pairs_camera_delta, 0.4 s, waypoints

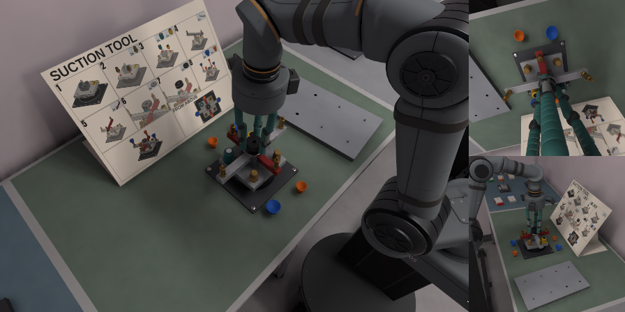R 44 -31 698, -1 58 82, -27 78 -56, 35. Camera 675, 0 -58 -82

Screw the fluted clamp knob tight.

position x=+0 y=-2 z=+0 rotation rx=+0.1 ry=-0.1 rz=-0.3 grip=+15
